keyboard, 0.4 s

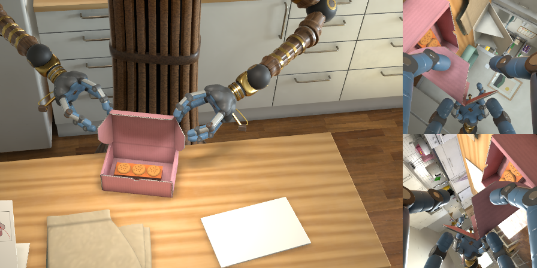R -268 1297 1339, 72 35 -60, 53 29 80, 85, tips 0 -52 179, 52 0 179, 0 52 179, -52 0 179. L 14 1299 1316, -81 35 -47, 38 -29 -88, 84, tips 0 52 178, 52 0 179, 0 -52 179, -52 0 179. Base. Camera 2365, 3 71 70, 100 -5 0

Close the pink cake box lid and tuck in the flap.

R> d36 f14 s24 i5 L> a38 f14 s16 i5 x1
